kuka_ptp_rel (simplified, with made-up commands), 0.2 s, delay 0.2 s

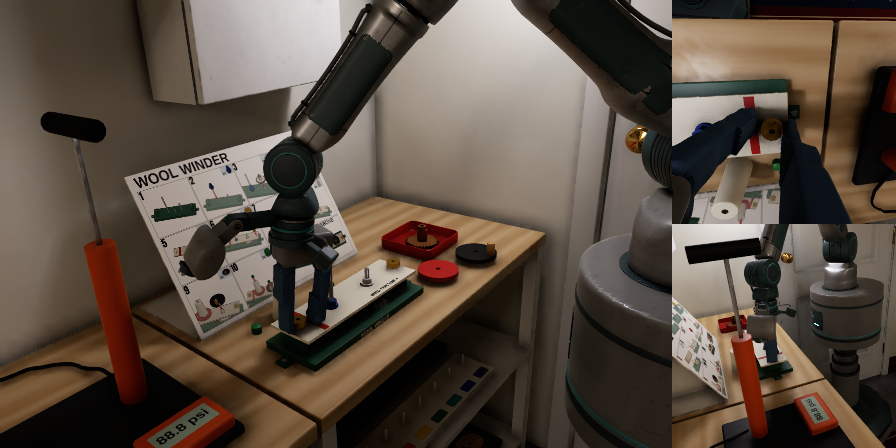R joints -42 41 100 6 33 52, 460 405 62, 4 11 -99, 26 96 12, 34. Torso joints 150. Base. Camera -129 870 517, 66 -65 -37, -71 -70 -6

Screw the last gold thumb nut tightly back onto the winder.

PTP_REL {A1 0.17, A2 0.58, A3 -1.32, A4 0.26, A5 3.65, A6 -25.44}
